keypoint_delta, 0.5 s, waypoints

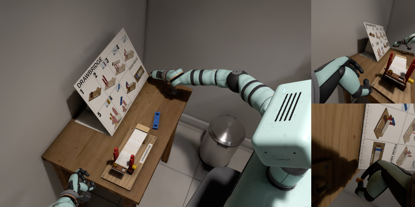R 95 1005 1008, 11 66 75, -99 0 14, 2, tips 15 27 90, 15 47 92, 5 37 56. L -154 935 394, 60 67 44, 58 2 -81, 11, tips 15 -23 90, 14 -56 92, 5 -37 62. Base. Camera 1842, 6 78 63, 100 -8 0

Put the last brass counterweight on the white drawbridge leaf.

R500479487486501502495501499t500503499i500497498m500500501 L500500500t500500500i500501500m500500499 B500500500
